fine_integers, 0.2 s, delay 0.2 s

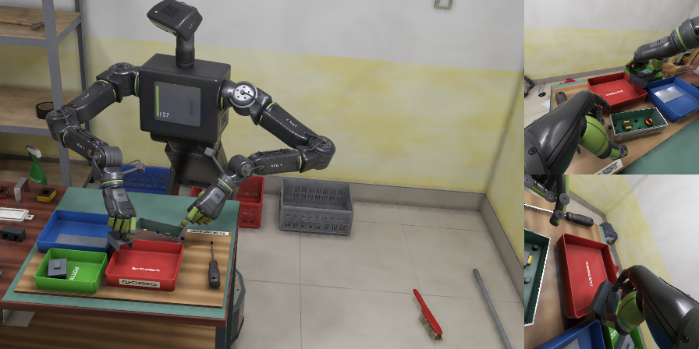R 624 16 102, 22 -12 -97, 60 80 4, 11, tips 18 30 106, 17 66 108, 6 45 62, -10 43 56, -22 42 51. L 472 161 97, 3 -65 -76, -100 -4 0, 50, tips 15 -2 125, 15 -91 125, 6 -43 72, -10 -40 62, -22 -39 56. Base. Camera 1926 640 1165, -85 -15 -51, -22 97 7
62449,1564,10171,9228,27381,-647,1084,1777,2965,10635,1725,6605,10790,644,4494,6237,-1003,4333,5592,-2182,4207,5069,47199,16060,9681,18525,-17843,6825,5029,1497,-215,12453,1486,-9139,12542,608,-4349,7234,-996,-4019,6182,-2189,-3897,5621,0,0,0

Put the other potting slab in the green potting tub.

69981,-4042,10069,13604,25517,-1245,0,1970,5421,9134,2228,4254,9285,643,4572,6235,-1032,4294,5518,-2179,4252,5024,46268,16725,9952,19372,-17588,6714,4883,1512,-269,12469,1496,-9076,12544,609,-4324,7351,-997,-4016,6453,-2139,-3955,5846,1,4,1
